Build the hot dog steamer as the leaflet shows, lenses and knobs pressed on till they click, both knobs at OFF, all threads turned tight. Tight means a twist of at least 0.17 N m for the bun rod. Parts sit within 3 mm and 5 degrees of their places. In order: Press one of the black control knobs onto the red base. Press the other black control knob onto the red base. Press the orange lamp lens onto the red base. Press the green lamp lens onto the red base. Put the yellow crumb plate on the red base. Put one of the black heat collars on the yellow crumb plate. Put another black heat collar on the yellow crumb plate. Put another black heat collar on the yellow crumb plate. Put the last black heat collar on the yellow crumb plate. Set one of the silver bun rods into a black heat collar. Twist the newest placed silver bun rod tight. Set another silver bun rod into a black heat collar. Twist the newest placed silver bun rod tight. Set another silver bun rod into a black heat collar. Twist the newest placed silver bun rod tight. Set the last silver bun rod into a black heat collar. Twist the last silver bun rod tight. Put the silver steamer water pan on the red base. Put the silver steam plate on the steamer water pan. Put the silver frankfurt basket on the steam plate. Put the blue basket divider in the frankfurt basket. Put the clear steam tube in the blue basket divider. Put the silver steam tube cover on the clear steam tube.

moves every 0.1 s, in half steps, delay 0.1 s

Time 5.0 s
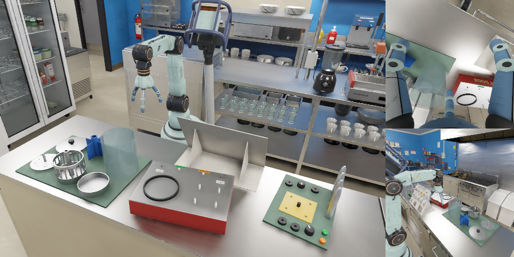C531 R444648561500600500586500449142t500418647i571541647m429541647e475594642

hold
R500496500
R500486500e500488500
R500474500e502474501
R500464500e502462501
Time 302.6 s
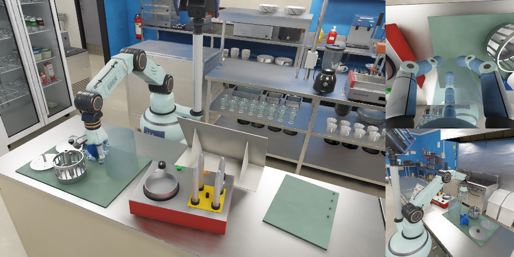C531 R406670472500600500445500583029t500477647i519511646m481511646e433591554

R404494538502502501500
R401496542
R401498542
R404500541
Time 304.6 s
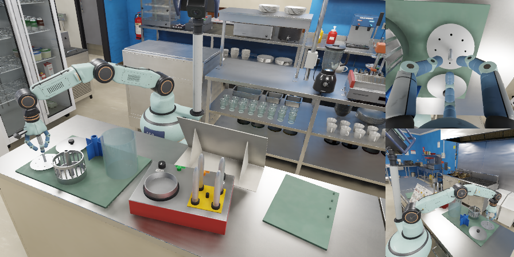C531 R325689515500600500438500578029t500477647i519511646m481511646e391610570

hold
R500512500
R499524502
R499536502
R497540501
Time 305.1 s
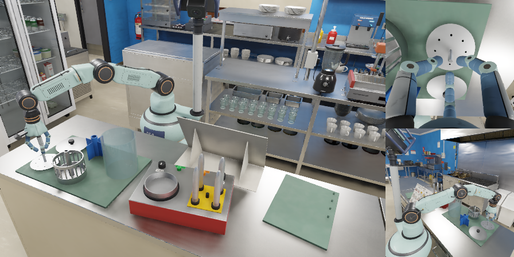C531 R325692515500600500438500578029t500477647i519511646m481511646e391611570

R499536502
R500526500
R500514500
hold
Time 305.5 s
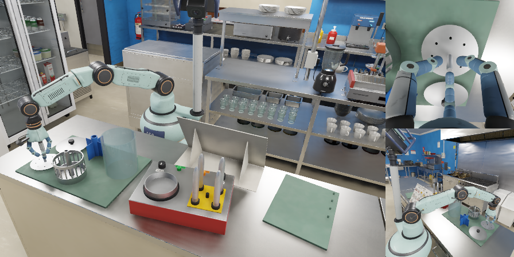C531 R325699516500600500438500578029t500477647i519511646m481511646e390614569

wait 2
Rt500505500i496498500m504498500
hold
Rt500506500i496498500m504498500
Rt500505500i496497500m504498500
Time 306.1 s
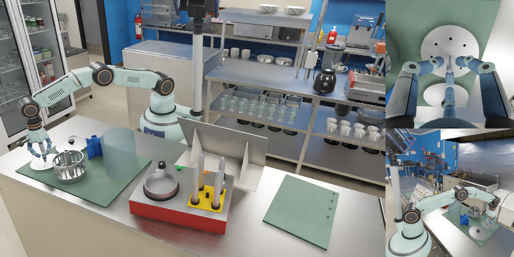C531 R325700516500600500438500578023t500481647i517510647m483510646e390614569

Rt500505500i496497500m504498500
Rt500505500i496497500m504497500
Rt500505500i496498500m504497500
Rt500506500i495498500m504497500
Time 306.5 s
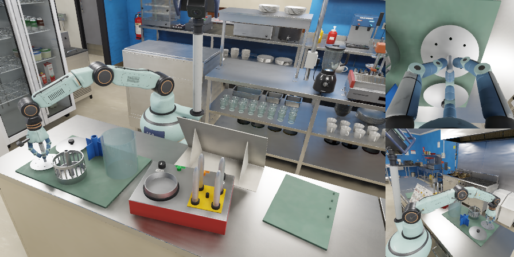C531 R325700516500600500438500578012t500487647i513507647m487508647e390614569

Rt500500499i495498500m501500500
Rt500506496i493496495m508495495
Rt500512493i486491490m515491490
hold
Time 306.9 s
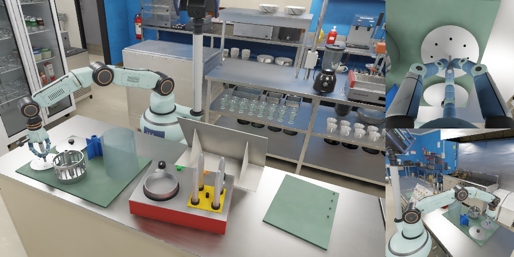C531 R325700516500600500438500578008t500489646i510506647m489506647e390614569

R500490500i487493492
R500472500
R504446498500498500500
R510420492
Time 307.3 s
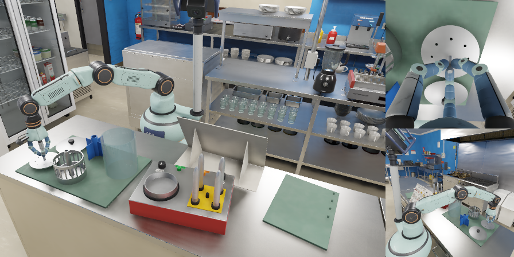C531 R325696516500600500438500578007t500490646i510505646m489506646e390613569

R521404483500498500500t500513493i485492490m516490490
R535404478500496500500t500514492i483490488m518489488
R546408471500494500500t500516491i481489487m520488486
R555416465
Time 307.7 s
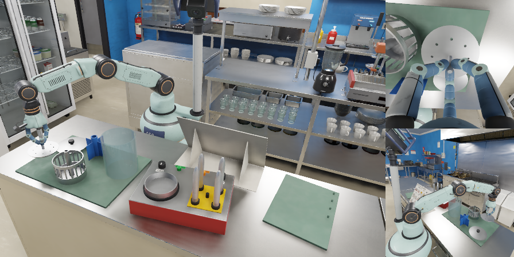C531 R330676512500600500436500577006t500490646i509505646m489506646e395605569

R565428458501496498500t500515492m520488487
R574440452501494498500
R583456450500496500500
R588472449500496500500
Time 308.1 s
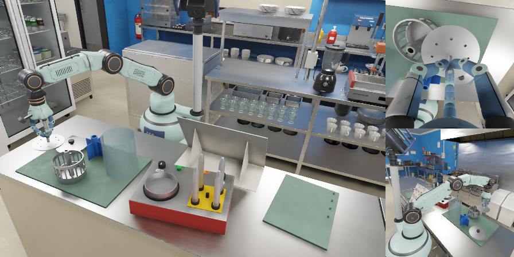C531 R345662502500600500433500574006t500490646i509505646m489506646e403598567

R593482445
R593492445500498500500
R591502446500498500500
R591504446500496500500
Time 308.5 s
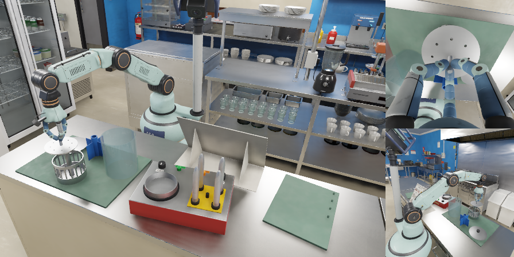C531 R365659490499600500432500573006t500490646i509505646m489506646e413592563

R593508445
R594508448499498497500
R593510450499498497500
R597510450500496500500
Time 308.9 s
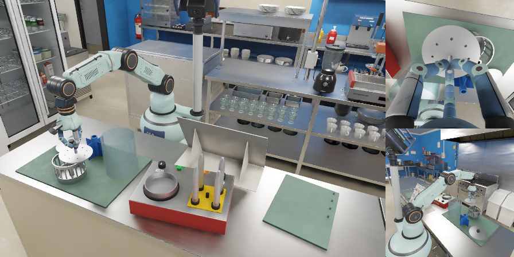C531 R385661479500600500430500572006t500490646i509505646m489506646e422592558

R597510455
R598510460498498499500
R601512465498498499500
R603510474500496500500
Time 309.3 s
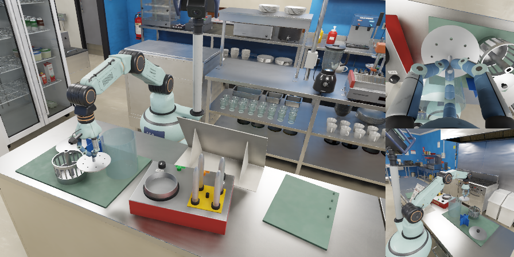C531 R406663469500600500429500570006t500490646i509505646m489506646e432593553

R606510483
R607510489
R605510495499496497500
R608512499
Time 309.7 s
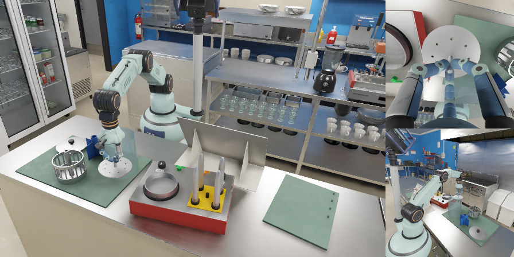C531 R429666466499600500427499569006t500490646i509505646m489506646e442592551

R605512499500496500500
R599510500
R584506502500498500500
R557504502
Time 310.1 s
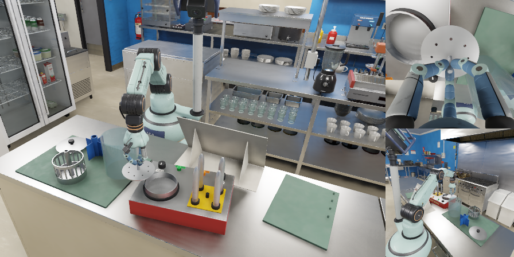C531 R452668466499600500426499567006t500490646i509505646m489506646e453590551

R533502501
R513502499i481490488m520488486
hold
hold
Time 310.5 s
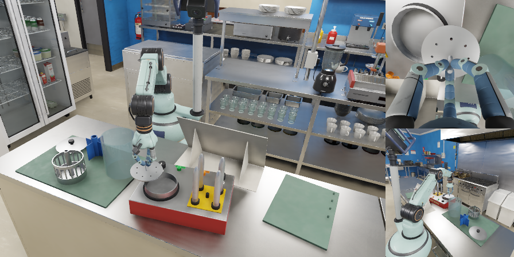C531 R458669466499600500425499567006t500490646i509505646m489506646e456589551

hold
B500502500
B500509500
R501498498500498500500 B500517500
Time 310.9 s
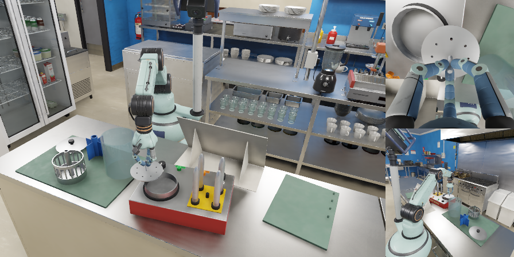C531 R458669466500600500425500567006t500490646i509505646m489506646e456589551

B500524500
R506500499500500500500 B500528501
B500529501
B499524500
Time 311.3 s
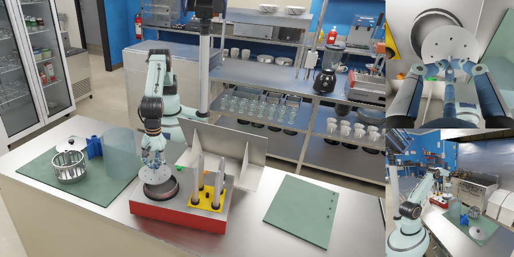C531 R468669461500600500425500566006t500490646i509505646m489506646e465589547

B499518500
B500509500
hold
hold
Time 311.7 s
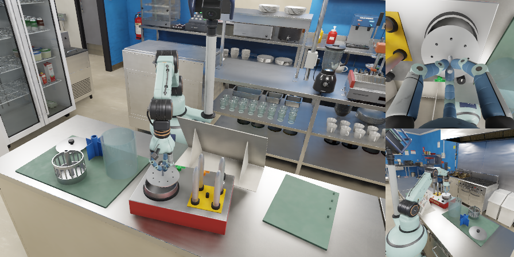C531 R475669458500600500425500566006t500490646i509505646m489506646e473589544

hold
hold
hold
hold
